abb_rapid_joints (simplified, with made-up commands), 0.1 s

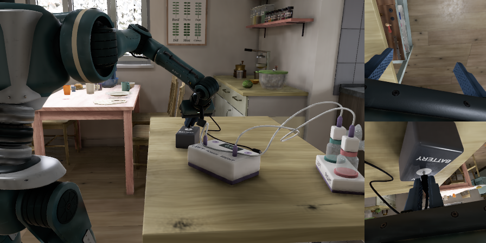R joints 96 -4 120 112 -56 -96 -146, 423 -398 84, 60 36 -71, -53 85 -1, 12. L joints 102 6 -86 88 -78 95 -98, 413 -49 251, 0 0 -100, 0 100 0, 110. Torso joints 446. Base. Camera -712 -595 374, 95 19 -24, 20 -98 1
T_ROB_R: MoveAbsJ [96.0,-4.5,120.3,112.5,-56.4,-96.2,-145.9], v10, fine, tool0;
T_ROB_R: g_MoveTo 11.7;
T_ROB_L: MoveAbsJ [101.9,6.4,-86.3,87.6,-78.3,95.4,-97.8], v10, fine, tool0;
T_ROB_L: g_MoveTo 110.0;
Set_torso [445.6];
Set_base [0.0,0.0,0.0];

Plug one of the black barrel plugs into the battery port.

T_ROB_R: MoveAbsJ [95.2,-4.1,120.9,111.9,-55.8,-95.9,-146.2], v40, fine, tool0;
T_ROB_R: g_MoveTo 0.1;
T_ROB_L: MoveAbsJ [101.9,6.2,-86.3,87.2,-78.3,95.5,-98.0], v20, fine, tool0;
